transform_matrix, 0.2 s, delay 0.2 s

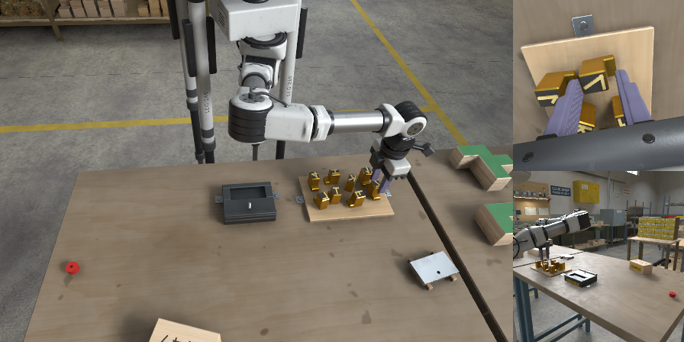R 640 196 927, 0 0 -100, 99 -17 0, 36. Base. Camera 1070 -355 1623, -62 26 -74, 36 93 3
matrix: 0.171 0.985 0.003 0.640 0.985 -0.171 0.004 0.196 0.005 0.002 -1.000 0.927; gripper: 0.036
base: 0.000 0.000 0.000

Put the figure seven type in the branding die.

matrix: 0.171 0.985 0.003 0.641 0.985 -0.171 0.005 0.196 0.005 0.002 -1.000 0.910; gripper: 0.000
